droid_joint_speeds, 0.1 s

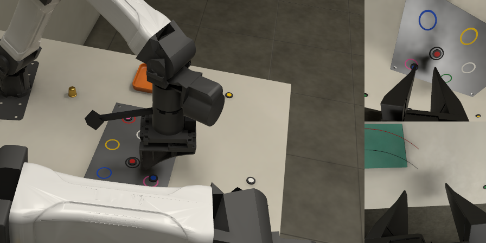R joints -1 28 69 86 87 0, 399 -295 128, -4 6 -100, 2 100 6, 75. L joints 33 28 88 60 90 33, 354 80 35, 4 -3 -100, 0 100 -3, 33. Camera 359 -603 804, 6 71 -70, 100 -1 8

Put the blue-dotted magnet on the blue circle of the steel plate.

[0.00, 0.00, 0.00, 0.00, 0.00, 0.00, 0.00, 0.05, 0.48, -0.66, 0.24, 0.00, 0.00, 0.56]
